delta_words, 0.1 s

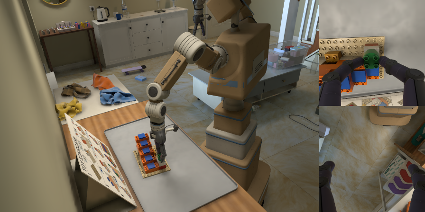R 231 462 1719, 0 100 0, -58 0 -81, 126, tips 0 -74 146, 0 74 147. L -54 735 851, 0 100 0, 31 0 -95, 25, tips 0 20 145, 0 -21 146. Base. Camera 814, -4 50 87, 100 8 0

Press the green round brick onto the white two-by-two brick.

R right 0i500500500 L left 1 down 1 close 15t500473487i500539479 B500500500
